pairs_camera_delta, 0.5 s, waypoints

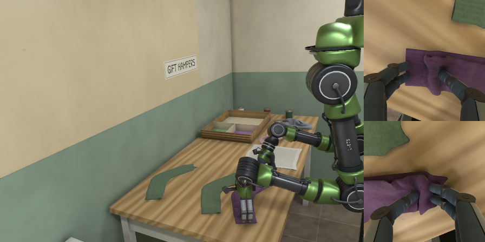R 403 275 1383, 8 95 29, 83 -22 51, 20, tips 0 -20 145, 12 17 146, -12 18 146. L 247 363 1133, 8 95 29, 4 -30 95, 52, tips 0 35 146, 12 -34 147, -12 -34 147. Base. Camera 1500, -8 -95 -29

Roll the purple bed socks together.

R: position x=+0 y=+1 z=+0 rotation rx=+0.0 ry=+0.0 rz=-0.1 grip=+1 thumb thumb_x=+0 thumb_y=-1 thumb_z=+0 index index_x=+0 index_y=+1 index_z=+0 middle middle_x=+0 middle_y=+0 middle_z=+0 | L: position x=-1 y=+8 z=-29 rotation rx=-0.1 ry=+0.0 rz=+0.0 grip=-1 thumb thumb_x=+0 thumb_y=+0 thumb_z=-1 index index_x=+0 index_y=+0 index_z=+0 middle middle_x=+0 middle_y=+0 middle_z=+0 | base forward=+0 left=+0 turn_left=+0.0
